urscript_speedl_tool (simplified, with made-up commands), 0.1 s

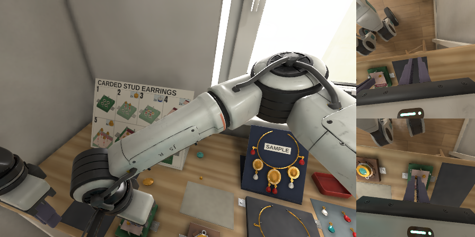R -109 458 169, 4 99 13, -95 0 30, 6. L -315 427 158, 0 100 0, -96 0 30, 15. Base. Camera 516, 0 60 80, 100 0 0

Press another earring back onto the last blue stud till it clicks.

right: speedl(in_tool([0.001, 0.002, 0.033, 0.00, 0.00, 0.00]), a=5)
right: rq_move(255)
left: speedl(in_tool([0.000, 0.000, 0.000, 0.00, 0.00, 0.00]), a=5)
left: rq_move(226)
set_base([0.000, 0.000, 0.00])
